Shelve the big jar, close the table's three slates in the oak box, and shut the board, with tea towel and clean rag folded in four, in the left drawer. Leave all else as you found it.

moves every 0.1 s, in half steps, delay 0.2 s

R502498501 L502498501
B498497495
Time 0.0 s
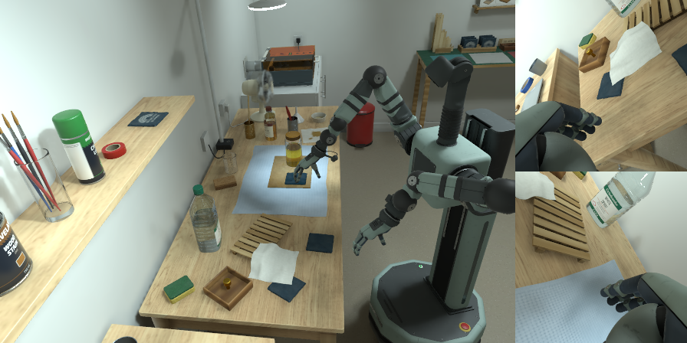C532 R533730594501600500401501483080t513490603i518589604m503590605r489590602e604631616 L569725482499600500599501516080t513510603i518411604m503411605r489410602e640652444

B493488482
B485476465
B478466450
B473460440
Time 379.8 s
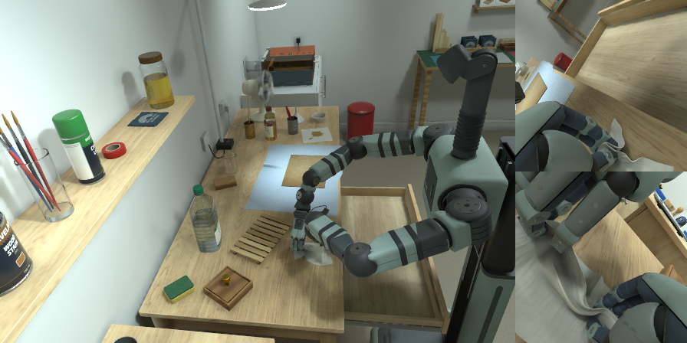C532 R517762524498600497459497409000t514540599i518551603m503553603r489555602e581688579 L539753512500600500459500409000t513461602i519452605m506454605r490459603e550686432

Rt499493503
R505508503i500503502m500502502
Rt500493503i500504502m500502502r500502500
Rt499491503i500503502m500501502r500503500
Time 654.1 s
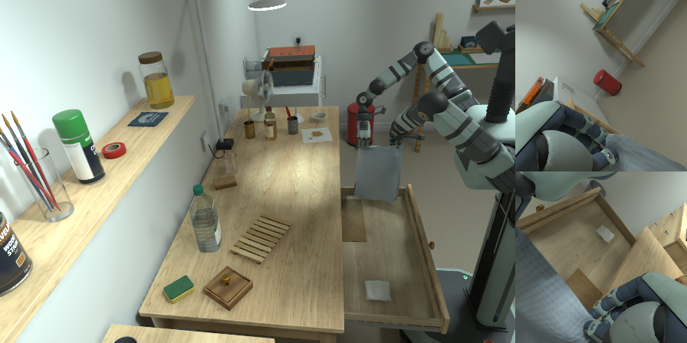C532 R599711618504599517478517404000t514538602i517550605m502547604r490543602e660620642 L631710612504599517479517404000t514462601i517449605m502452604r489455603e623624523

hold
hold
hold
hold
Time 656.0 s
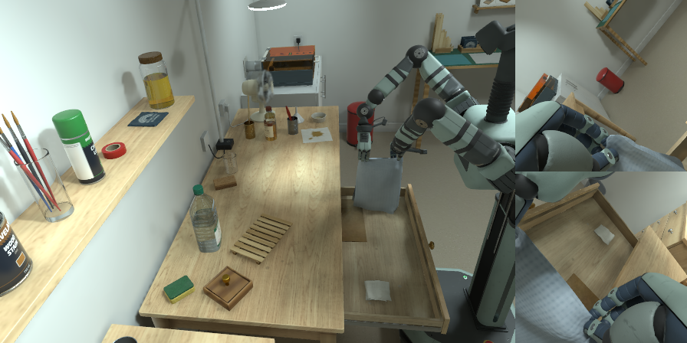C532 R596719602505598518477519404000t514538602i517550605m502547604r490543602e650623635 L628718596504598520482520404000t514462601i517449605m502452604r489455603e616626513

R494524448503502499500 L494524448504500500500
R493524450503502499500 L494524448504500500500
R491528449502502501500 L494530448
R493532450 L493534450503500499500
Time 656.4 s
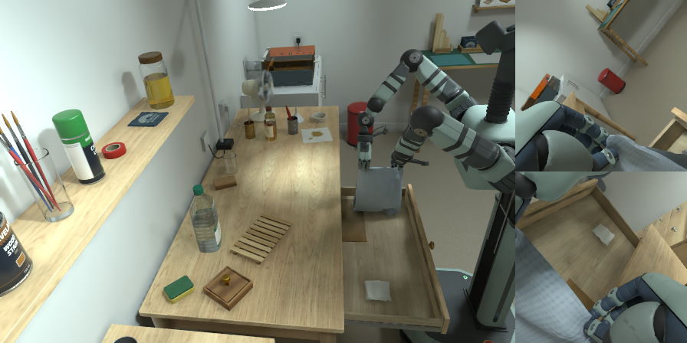C532 R594724591505598520476520405000t514538602i517550605m502547604r490543602e642625629 L626723585504597523482523404000t514462601i517449605m502452604r489455603e611630505

R494534453500504500500 L492534452
R494534453 L492536452503500499500
R494538453499502502500 L494538453
R491540454499502502500 L496540454503500499500
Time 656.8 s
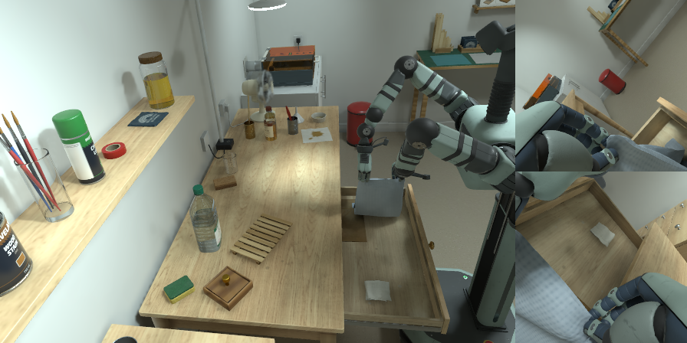C532 R592732581506598520474521406000t514538602i517550605m502547604r490543602e635630623 L624731575505597525482525405000t514462601i517449605m502452604r489455603e606636498

R493542454 L496542454
R493542454500502500500e467540471 L494542453502500501500
R493542454e470542470 L493542454503500499500
R495544455501504503500e472542466 L493544454503500499500
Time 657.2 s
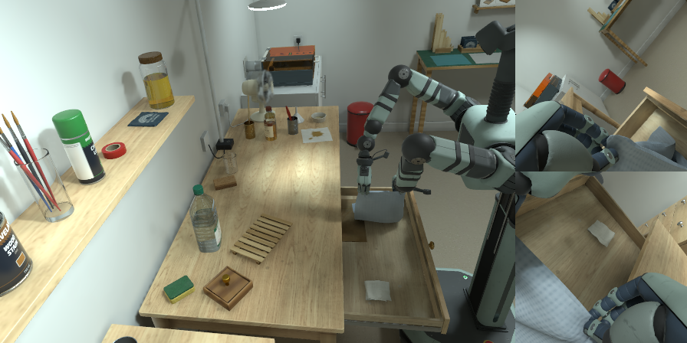C532 R590741571506598520473521406000t514538602i517550605m502547604r490543602e628637616 L622740564505596526482527405000t514461601i517449605m502452604r489455603e602645490

R495544455 L495546455
R492544456500502500500 L495544455502500501500
R494544457 L495546455503500499500
R494546457500502500500 L494546457503500499500
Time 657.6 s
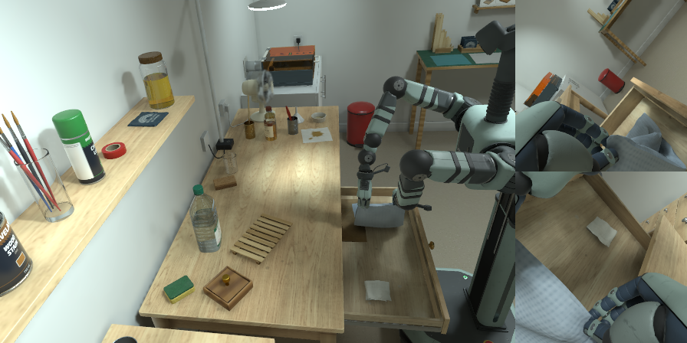C532 R588751561506598520471521407000t514539602i517550605m502547604r490543602e622646609 L620750555505596528482529406000t514461601i517449605m502452604r489455603e600654483

R494546457499502502500 L494546457502500501500
R496546458499502502500 L495546460502500501500
R495544460 L495546460503500499500
R496544462500504500500 L494546462
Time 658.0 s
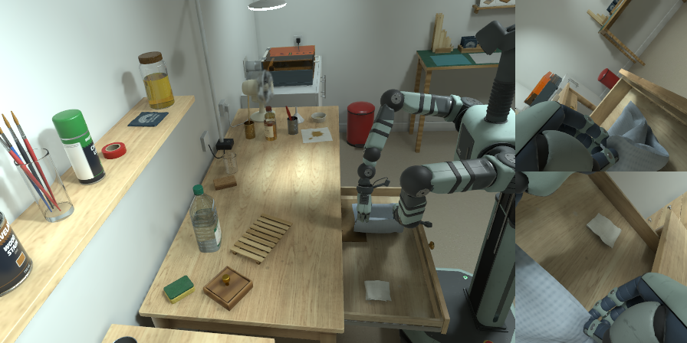C532 R586761551507598520469521407000t514539602i517550605m502547604r490543602e619656600 L618760545506595530482530406000t514461601i517449605m502452604r489455603e600664477

R495544464 L496544462502500501500
R495542464 L495544464502500501500
R496538467499502502500 L496540467503500499500
R496534471 L497534470
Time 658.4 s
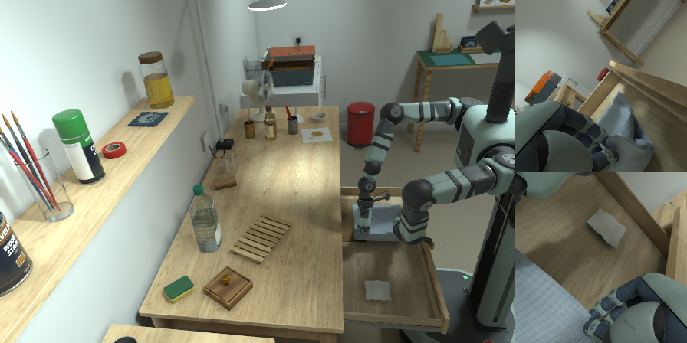C532 R585771543507598520468521408000t514539602i517550605m502547604r490543602e617666592 L617770536506595532482532407000t514461601i517449605m502452604r489455603e601673472

R498532472499502502500 L498530472502500501500
R498530472500502500500 L498530472
R495528469500502500500 L496530467
R494526466 L495526464
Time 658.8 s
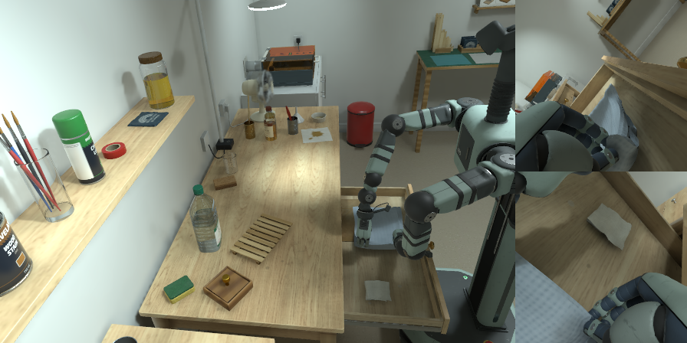C532 R584779536507598519466521408000t514539602i517550606m502547604r490543602e618675586 L616778530506594533482534408000t514461601i517449605m502452604r489455603e602679469

R495518464 L495518464
R498508468 L497510470
R500502482 L499504484
L500500496
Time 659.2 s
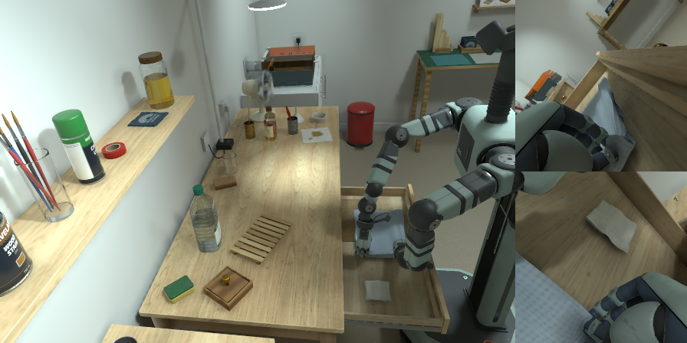C532 R582784528508598519466521408000t514539602i517550606m502547604r490543602e620682579 L614783522506594533482534408000t514461601i517449605m502452604r489455603e604683465

R501498503
hold
hold
hold
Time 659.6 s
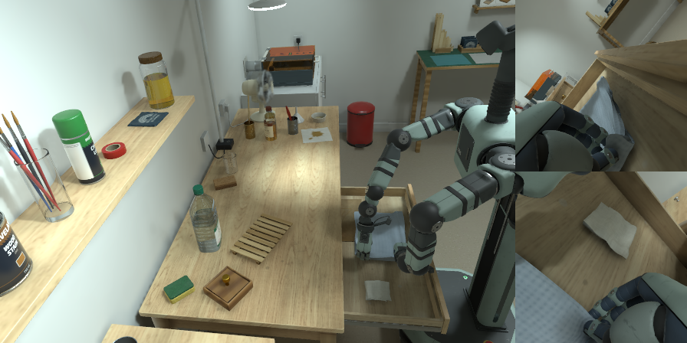C532 R582785527507598519466521408000t514539602i517550606m502547604r490543602e621683578 L614784520506594533482534408000t514461601i517449605m502452604r489455603e604683465

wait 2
Rt504528482i499478489m502491495r500501500 Lt503474484i499521491m501509496
Rt501512494i500490496m502501499r499509501 Lt501490494i500509496m501500499r500492501
Rt499486502i500509500m501514501r500515501 Lt499515502i500492500m501487501r500482500
Rt498472503i500517500m500516501r500523500 Lt498527503i500484500m501485501r500478500
Rt498469502i499520500m500517500 Lt498530503i500481501m501482501r501484499
Rt499480501i500513500m500512500 Lt499520501i500488500m500489500
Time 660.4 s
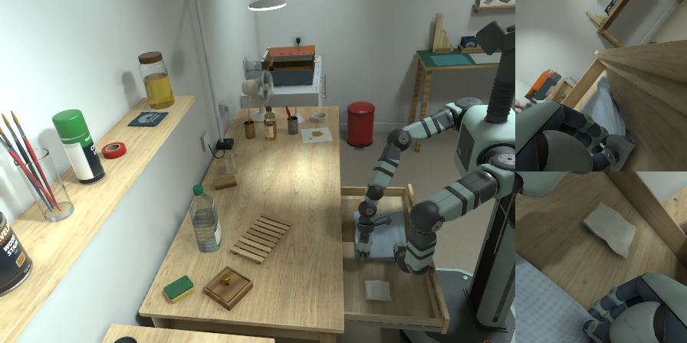C532 R582784527507598519466521408004t514535602i518552605m503553605r489553603e621683578 L614784520506594533482534408006t514466602i518447604m503446605r489444603e604683465

Rt500493500i500504500m500506500 Lt500507500m500495500r500497499
Lt500501500
hold
hold
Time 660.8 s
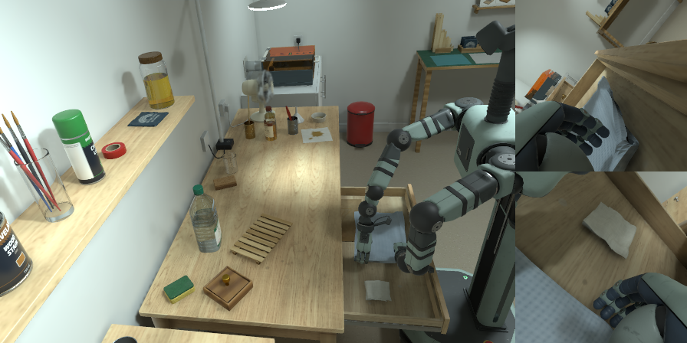C532 R582784527507598519466521408044t512511605i518568606m503568605r489568603e621683578 L614784520506594533482534408045t513489604i518432605m504432605r489432602e604683465

hold
L502498501
R503496499e500510504 L501496498497500501500
R501496498497500501500e500510509 L501496498496500500500
R501496498e502508510 L501496498493500501500
R502496496496500503500 L502496496493500501500
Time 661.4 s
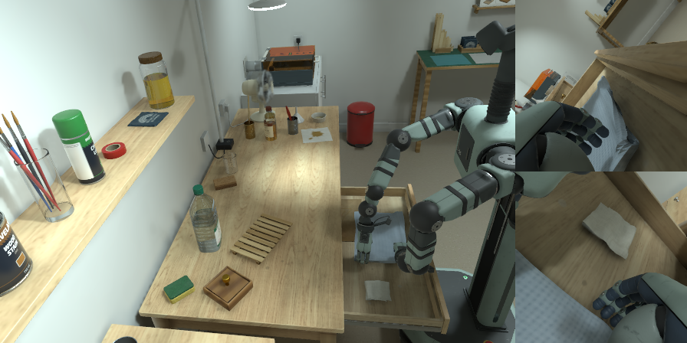C532 R582784526507598519465520408044t512511605i518567606m503568605r489568603e620683579 L614783520506595532482532407044t513489604i518432605m504432605r489432602e604682465

R503496495495500502500 L502496496492500503500e499486497
R503496495495500502500 L501498494490500502500
R502498492495500502500 L499498493490500502500
R500498491495500502500 L502498492490500502500
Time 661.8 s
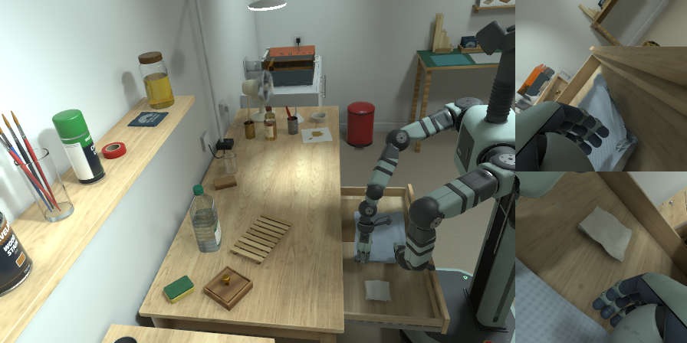C532 R582784525506599516465517408044t512511605i518567606m503568605r489568603e620684580 L613783519505597526482526405044t513489604i518432605m504432605r489432602e603679465

R500498491 L500498491490500502500
R500498491496500503500 L501498489490500502500
R501498489495500502500 L501498489493500501500
R500498487495500502500 L499498488495500502500
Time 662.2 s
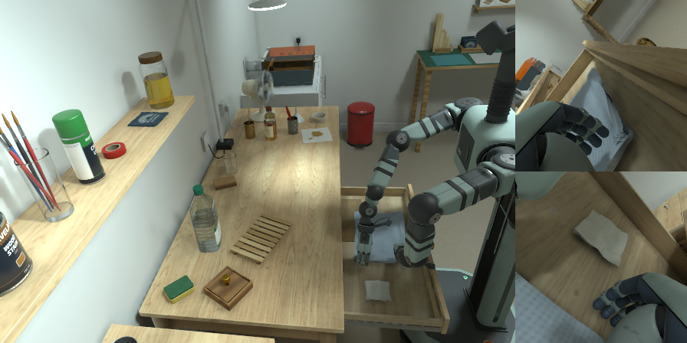C532 R581784522505599513465514407044t512511605i518567606m503568605r489568603e621685580 L613783516503598519482519404044t513489604i518432605m504432605r489432602e603675466

R501498485495500502500 L498498486495500502500
R501498485 L499498484496500500500
R499494484496500503500 L499496484496500500500
R499492484 L499492484
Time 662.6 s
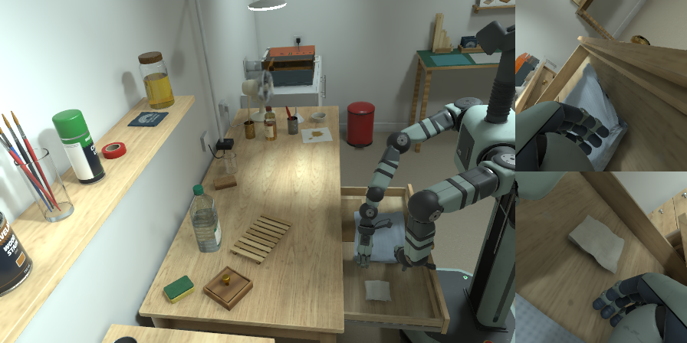C532 R580784519504599509465510407044t512511605i518567606m503568605r489568603e621687579 L612783513503599515482515403044t513489604i518432605m504432605r489432602e603674466

R500490487 L500492487
L501494494
hold
hold
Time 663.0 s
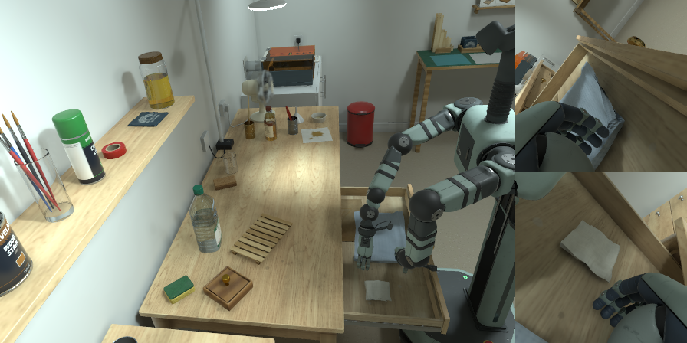C532 R580782516503600508465509407044t512511605i518567606m503568605r489568603e622687577 L612782510503599514482514403044t513489604i518432605m504432605r489432602e603672465

hold
R502498501
R502490501 L502494501
R505474503498500499500 L502482501
R506452505497500501500 L502466501
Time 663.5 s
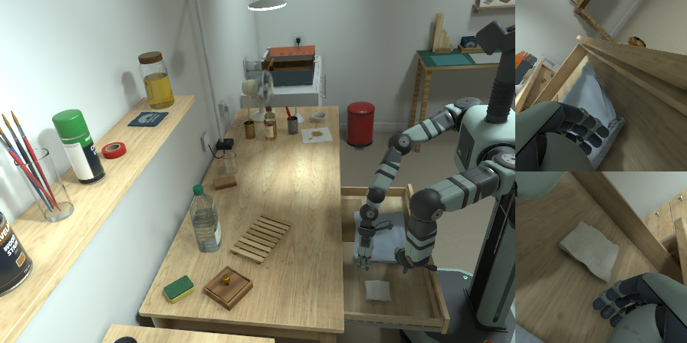C532 R580782516503600508465509407044t512511605i518567606m503568605r489568603e622686577 L612781510503599514482514403044t513489604i518432605m504432605r489432602e603671465

R509430509496500503500 L502452501
R512420517495502502500r500501500 L504442502t500499500i500501500r500501500
R517428535496506500500 L506442505498500504500
R519442553497510501500t500499500i500501500 L509450509498500508500t500497500i500503500m500502500r500503500
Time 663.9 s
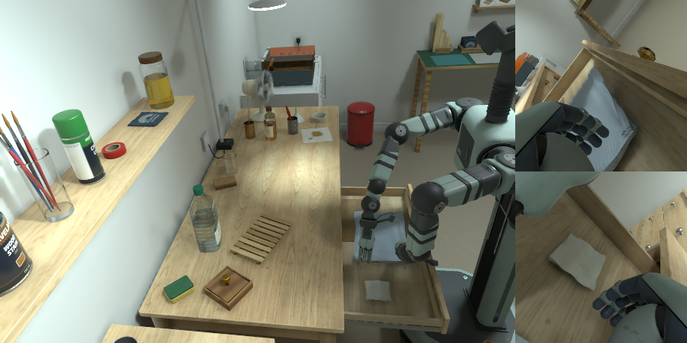C532 R581769518502600506464506407044t512511605i518567606m503568605r489568603e618673584 L612772510502599514482514403044t513489604i518432605m504432605r489432602e604662464

R521450568497514501500e498448574 L515462514498500514500t500495500r500502500
R524456576497516501500m500501500e503456581 L520470518495500520500t500499500i500500501m500501500r500501500
R525458578497516501500 L524472520494500522500t500497500i500503500m500503500r500503500
R525458578497514501500i500501500r500501500 L524472520494500522500t500493499i500504500r500504500
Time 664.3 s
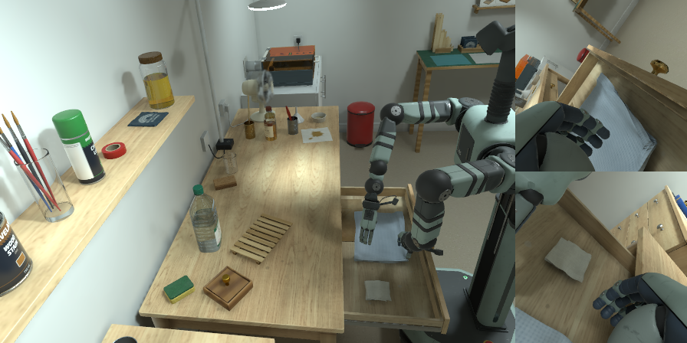C532 R585757531501600503455503411045t512510605i518568606m503568605r489568602e618660600 L614763512492599512481510402039t513486604i518434605m504434605r489434602e605653464

R524458576498516499500 L524472520496500522500t499500500i500501500m500501500r500501500
R524458576500516500500t500499500m500501500 L524474520496500522500t500498500i500502500m500503500r500502500
R525458578499516502500 L522474519496500522500i500502500r500504500
R525458578497516501500i500501500r500501500 L521476521497500521500t501488498i500507499m500504499r500505500e491500524
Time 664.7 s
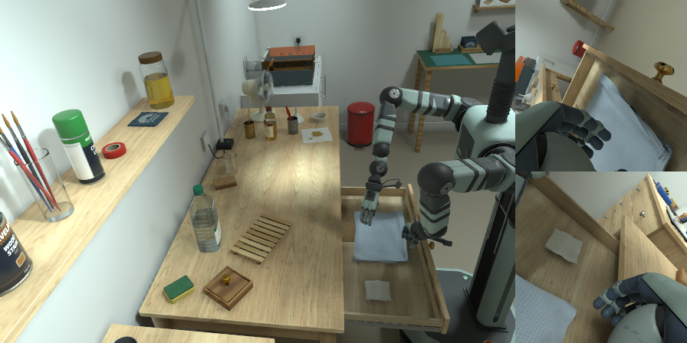C532 R590748548501600502445502417046t512510605i518569606m503569605r489569602e623650615 L618757516476597508480503402034t512484604i518436605m504436605r489437602e606649465

R523458577497516501500 L516480517496500518500t500501500i500501500m500501500r500501500e477504571
R520464565497512501500 L508490511497500510500t500499500i500502500m500503500r500502500e479500563
R511482536 Lt500499500i500501500m500501500r500502500e492502525
Lt501482496i499510498m500505499
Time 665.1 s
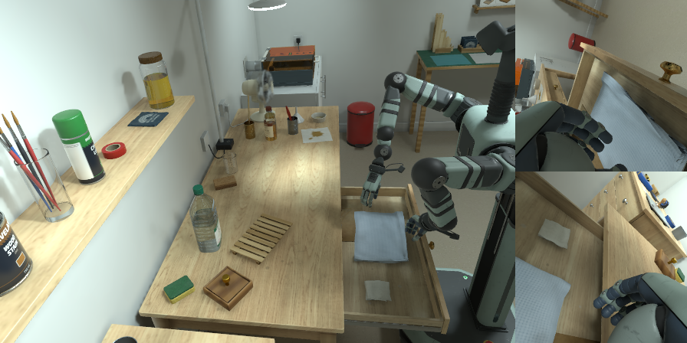C532 R595739563500600500436500423047t512509605i518570606m503569605r489570602e631642630 L621753520464593506480498402028t513480604i518440605m504439605r489440602e603649474

R502500496 Lt500500501i500501500m500502500
Lt500498500i500501500
Lt499508502m500500501
Li500499501
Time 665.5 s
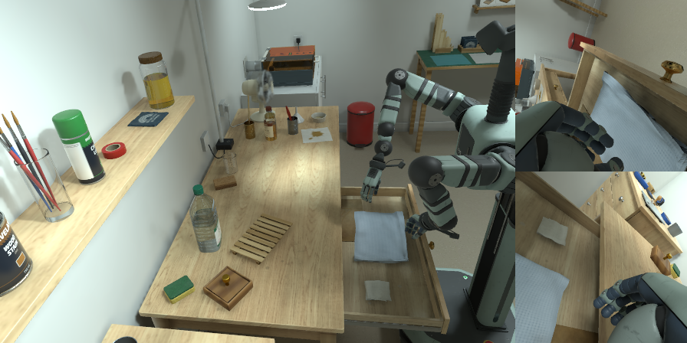C532 R595739564500600500436500424047t512509605i518570606m503569605r489570602e632642631 L621753519464593506480499402018t513474604i517444605m504443605r489442602e603650474

R504498502 L504500502e497500512
R504498502 Le496498513
hold
R502500501
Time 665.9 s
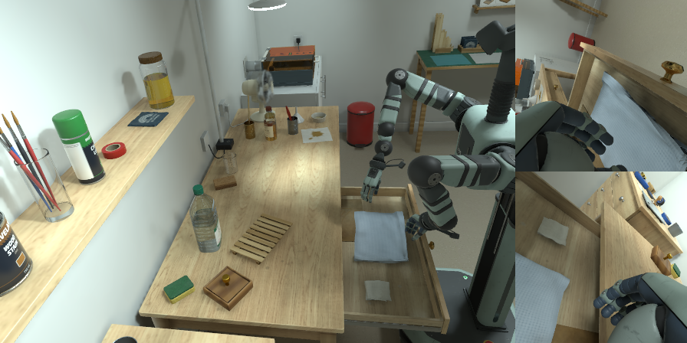C532 R595739565500600500436500424047t512509605i518570606m503569605r489570602e632642631 L621753520464593506480498402023t512478604i518443606m504443605r489443602e602650475

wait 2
B493499500
B479496499
B463493498
B454492498
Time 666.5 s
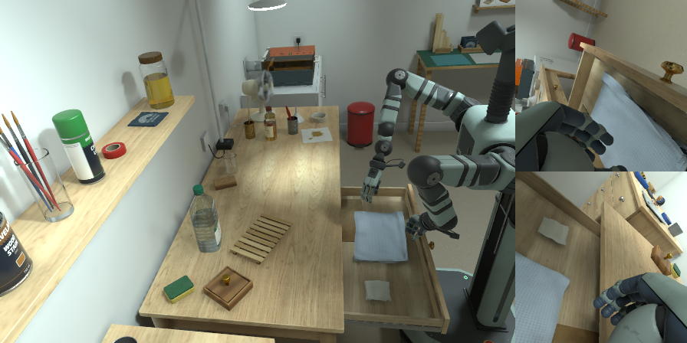C532 R596740565500600500436500424047t512509605i518570606m503569605r489570602e636642631 L622754520465593506480499402023t512478604i517443606m504443605r489443602e606650475

B454492499
R502498501500502500500 B462493499
B477496499
R487506500501500498500
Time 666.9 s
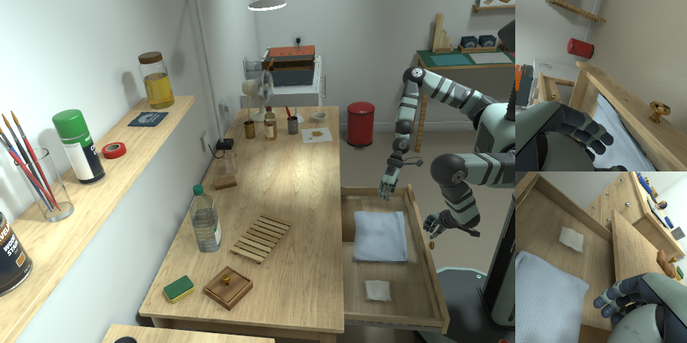C532 R618738565499600500435499424047t512509605i518570606m503569605r489570602e656642632 L644753520464593506479498402023t512478604i517443606m504443605r489443602e625650476

R489506499
hold
hold
hold
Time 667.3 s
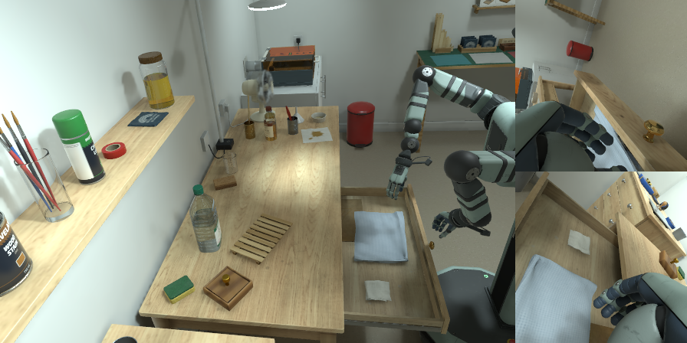C532 R619740565500600500435500424047t512509605i518570606m503569605r489570602e657642631 L645754520465593506479499402023t512478604i517443606m504443605r489443602e627650476

hold
hold
hold
hold
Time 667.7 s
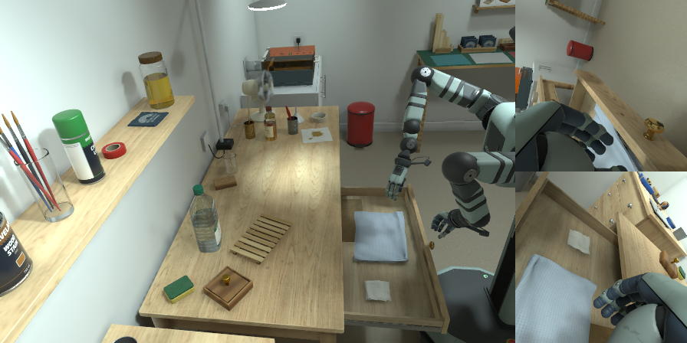C532 R621739565500600500435500424047t512509605i518570606m503569605r489570602e658642631 L646753520464593506479498402023t512478604i517443606m504443605r489443602e627650476

hold
R505498513500504500500t500497500i500502500m500503500r500503500 L505508498t500497500i500504500m500504500r500503500
R505496527500506500500 L507518499t500495500i500506500m500505500r500505500
R504496542500510500500m500502500 L507530499i500506500m500506500
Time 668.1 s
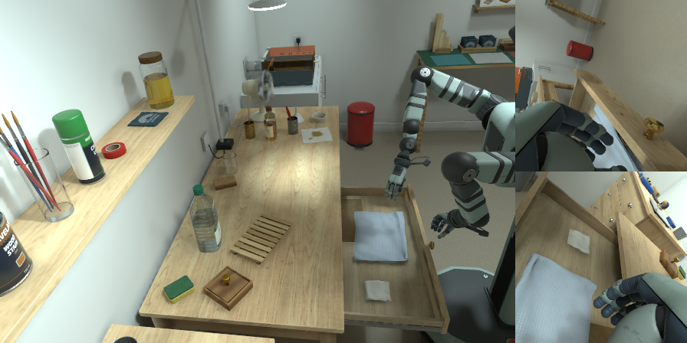C532 R620739565500600500435500424047t512509605i518570606m503569605r489570602e658642632 L646754520464593506479499402023t512478604i517443606m504443605r489443602e627651476

R505496554500512500500 L507538499t500495500i500505500m500506500r500505500
R507496559500514500500 L510540498t500499500i500502500m500501500r500504500
R505496558499514502500 L512540499499500502500t501493498i500506498m500502499r500504500
R505496558500514500500 L517538502t500499500i500502500m500502500r500501500
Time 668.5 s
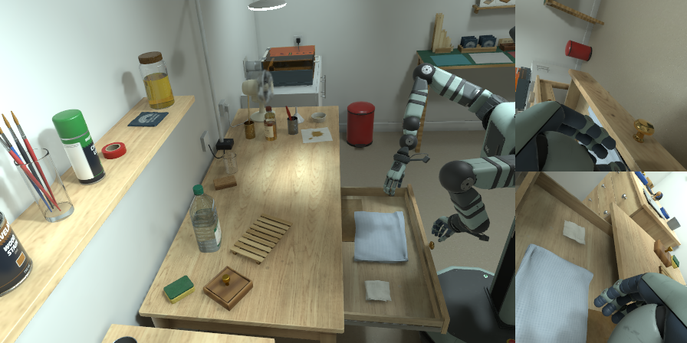C532 R621739575500600500429500430052t512507605i518572606m503572605r489573602e664641639 L647761519464593506479498402011t512473604i517449606m504450606r489448602e625661474

R507496559500514500500 L521538503500500504500t500498500i500501500m500501500r500502500
R505494558500514500500 L522538504499500506500t500495499i500503499m500502499r500501500
R506496556500514500500 L522538504t500501501i500501500m500502500
R506496556500516500500e537508533 L523536507500500504500t500501500m500501500r500501500
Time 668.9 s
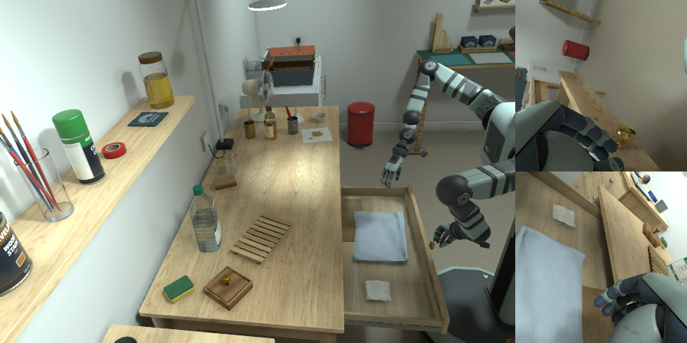C532 R622738588500600500421500438052t512507605i518572606m503572605r489573602e672641648 L650770520462592506479498402006t513470604i517452605m504451605r489451602e625674473

R505496558500516500500e541508535 L522534510500500504500t500496499i500503500m500501500
R507496559502514501500 L519532516499500506500t500499500i500499500
R505496558502514501500 L518532522i500499500
R505496558500514500500 L517532524500498504500
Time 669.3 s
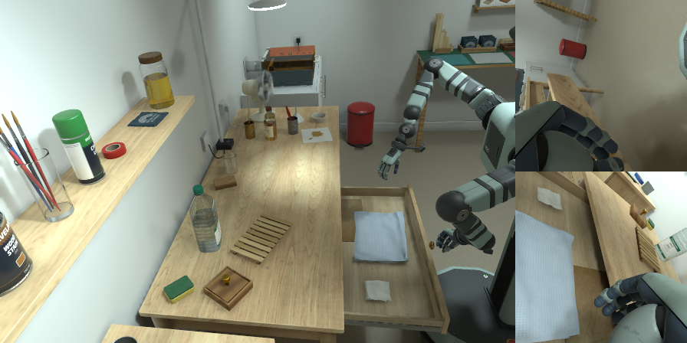C532 R623737601500600500415500447052t512507605i518572606m503572605r489573602e681642655 L655778522459591505479496402002t513468604i518455605m504452605r489452602e627687473

R506496556500514500500 L518530522499498506500
R505496545500512500500 L516524519
R503496530500508500500 L512516512
R501498516 L506508505499500502500
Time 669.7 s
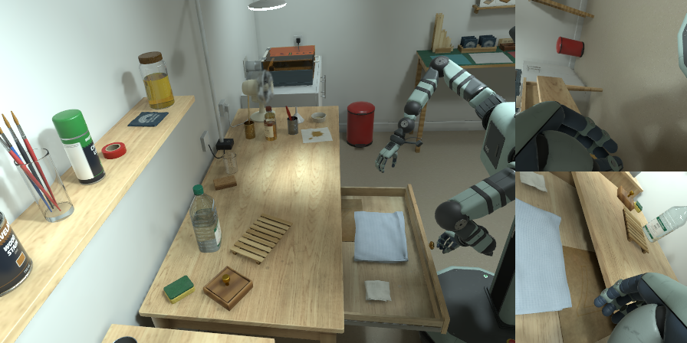C532 R624737613500600500410500457052t512507605i518572606m503572605r489573602e689643660 L658785527456590504480495402003t513468604i518453605m504453605r489452602e629697477

R501498503
hold
L501500498
R503498499
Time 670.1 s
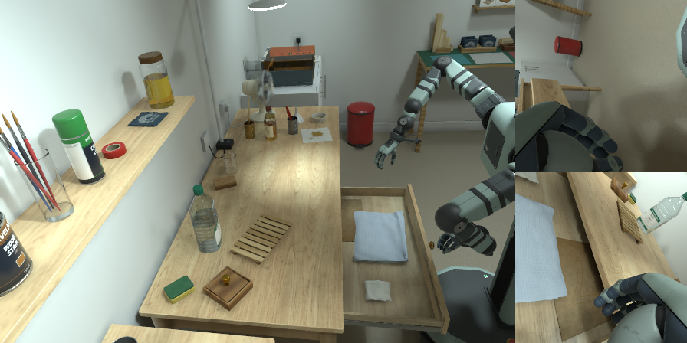C532 R624736616500600500409500459052t512507605i518572606m503572605r489573602e691644660 L659786528455589504480494402003t513468604i518453605m504453605r489452602e630699478

hold
L501500498
L500500496
hold
hold
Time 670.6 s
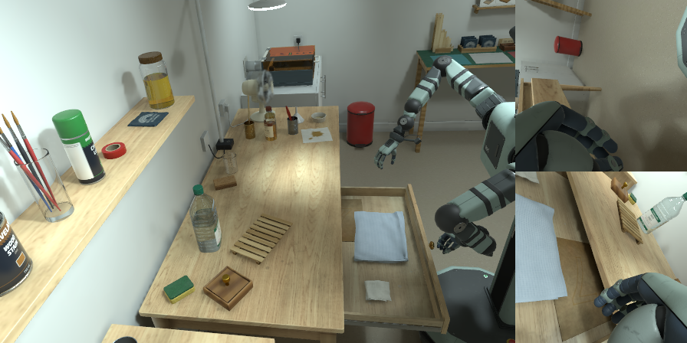C532 R624736616500600500409500459052t512507605i518572606m503572605r489573602e691644660 L659786528455589504480494402003t513468604i518453605m504453605r489452602e630698477

hold
L491500500
L481500502
L479498503
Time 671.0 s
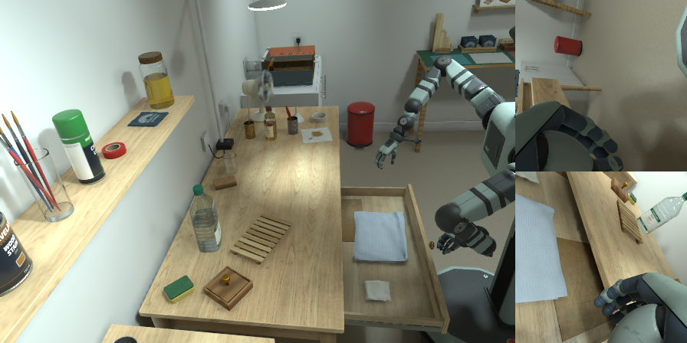C532 R624736616500600500409500459052t512507605i518572606m503572605r489573602e691644660 L658786528455589504480494402003t513468604i518453605m504453605r489452602e629698478

L483498503
L483500503
L481500502
L477498502500500500500
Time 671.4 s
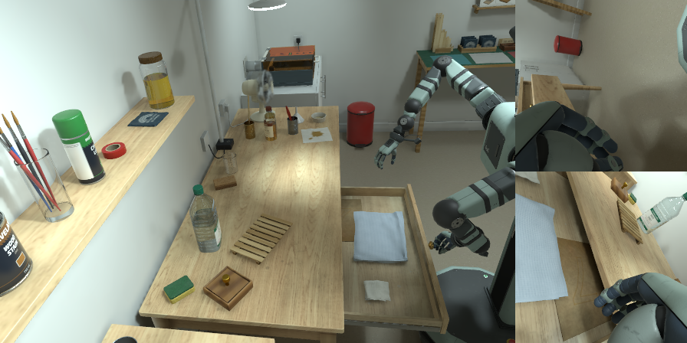C532 R624736616500600500409500459052t512507605i518572606m503572605r489573602e691644660 L654786529455589504480494402003t513468604i518453605m504453605r490453602e628694479

L474498503r500499501
L467500504
L462500504
L455500505r499498501
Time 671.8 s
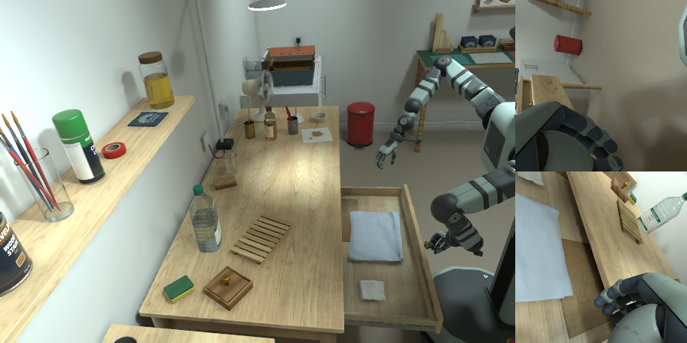C532 R624736616500600500409500459052t512507605i518572606m503572605r489573602e691644660 L649786530456590504480494402003t513469604i518453605m504453605r490453602e626690481

L448500506500500504500
L443502508498500508500r499498501
L438502510497498510500r499498501
L438502510499498511500
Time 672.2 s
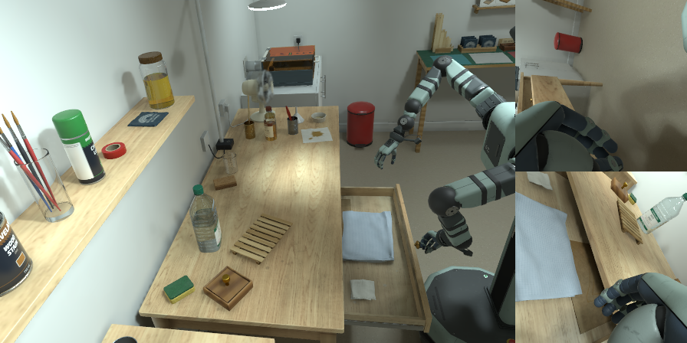C532 R624736616500600500409500459052t512507605i518572606m503572605r489573602e691644660 L639786531453588504479493402003t513469604i518453605m504453605r490453602e624684484

L438502510498498513500r499497501
L438502510497500512500
L438500510497500512500
L436500509498498513500
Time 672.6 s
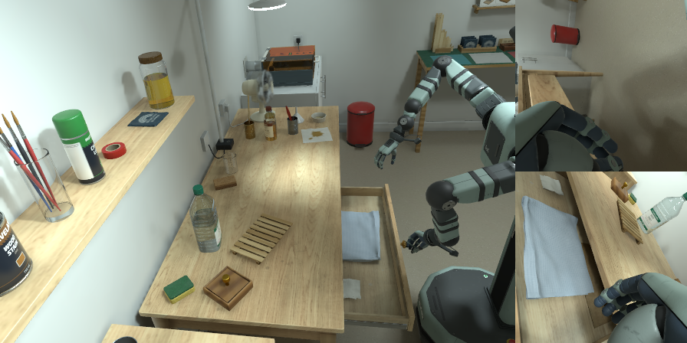C532 R624736616500600500409500459052t512507605i518572606m503572605r489573602e691644660 L626787534447585502481490402003t513469604i518453605m504453605r489453602e624681487

L438500510499498511500e499496506
L438500510499500511500e499496506
L438500510498500513500e499498511
L438500510498498513500r500497501e500504509
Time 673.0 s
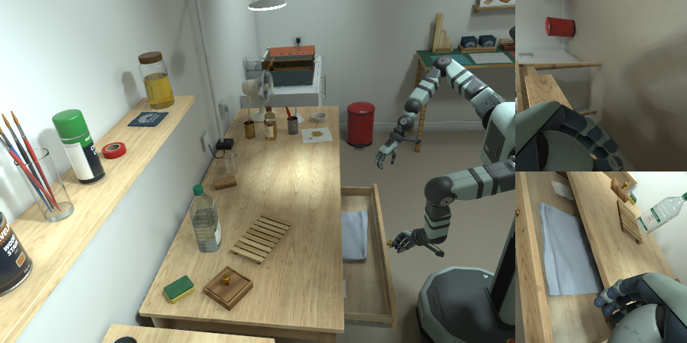C532 R624736616500600500409500459052t512507605i518572606m503572605r489573602e691644660 L613787536440580501482487402003t513469604i518453605m504453605r489452602e623680489

L437500512498498513500
L438500510497500512500
L438500510497500512500
L438500510499500511500
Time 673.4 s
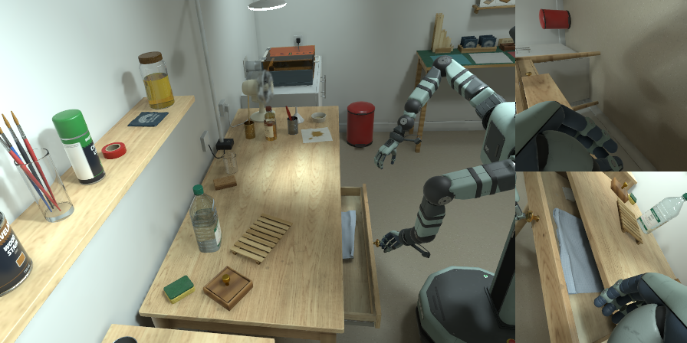C532 R624736616500600500409500459052t512507605i518572606m503572605r489573602e691644660 L600788538434575499484484403003t513469604i518453605m504453605r490452602e623681492

L439500511499500511500
L442500510499498511500
L445500509499498511500
L447500508497500510500r499497502
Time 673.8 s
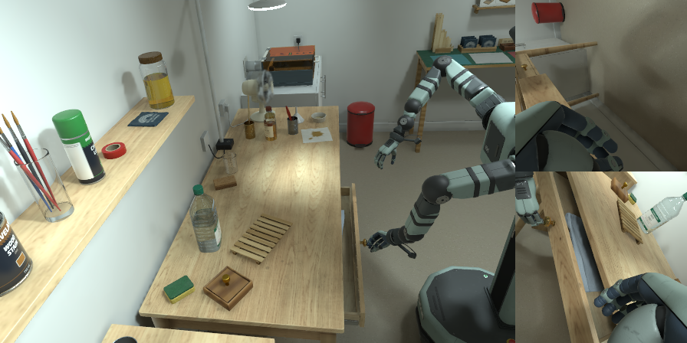C532 R624736616500600500409500459052t512507605i518572606m503572605r489573602e691644660 L587788540428570498485482403003t513469604i518453605m504453605r490452602e624683494

L452500508497500510500e505520504
L456498508
L460498505
L464498505r499497501
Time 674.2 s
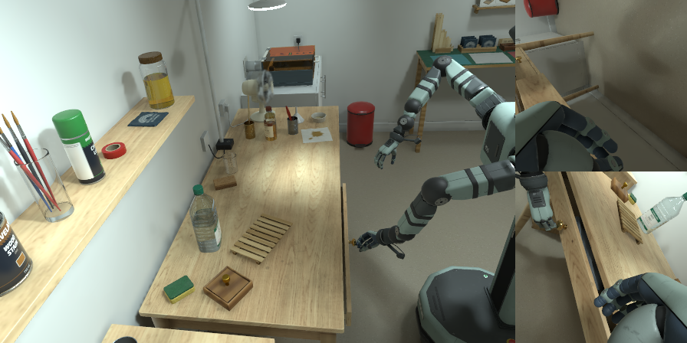C532 R624736616500600500409500459052t512507605i518572606m503572605r489573602e691644660 L577788542424565497487479403003t513469604i518453605m504453605r490452602e624686496

L469498505
L476498504
L481498502
L488498501
